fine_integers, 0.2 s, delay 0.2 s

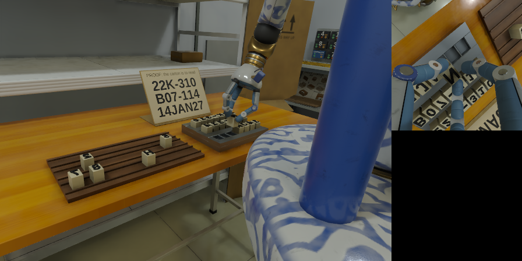R 444 163 91, -23 34 -91, 46 86 21, 25, tips 0 -22 146, 14 8 143, -19 13 146. Base. Camera -266 293 315, 93 -3 -37, -2 -100 5
44398,16317,9076,-6277,-27339,-4102,2462,0,-2173,14628,1391,780,14317,-1942,1280,14598,0,0,0

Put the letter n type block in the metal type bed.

44405,16419,7233,-6578,-27550,-3912,966,0,-1631,14388,1386,766,14322,-1406,532,14298,5,3,0
